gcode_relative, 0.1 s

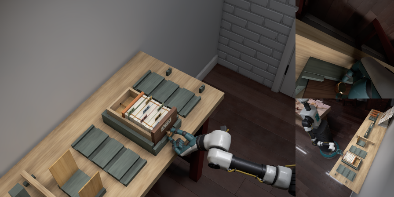R 544 -378 918, 95 -30 1, 11 32 -94, 16, tips 15 25 125, 15 68 126, 6 44 63, -10 42 57, -22 42 51. Base. Camera 305 369 2123, 26 -58 -78, -94 -34 -6

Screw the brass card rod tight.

G91 G1 X-0.6 Y0.0 Z-0.1 A-9.8 B3.1 C-0.2 S16.4
M100 (middle) 0.0 -1.4 0.7
M100 (little) -1.1 0.7 -1.8
